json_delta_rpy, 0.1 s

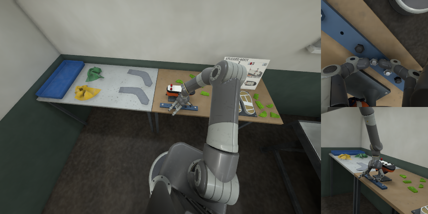R 565 249 18, 0 0 -100, -88 47 0, 17, tips 0 -22 157, 30 125 157, 0 18 159, -30 121 160. Camera -1 186 934, 45 23 -87, 45 -89 0

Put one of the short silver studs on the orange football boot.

{"arm": {"thumb": {"thumb_x": 0.0, "thumb_y": 3.8, "thumb_z": -1.5}, "index": {"index_x": 0.0, "index_y": -1.0, "index_z": 0.6}, "middle": {"middle_x": 0.0, "middle_y": -3.2, "middle_z": -2.3}, "ring": {"ring_x": 0.0, "ring_y": -1.8, "ring_z": 1.7}}}
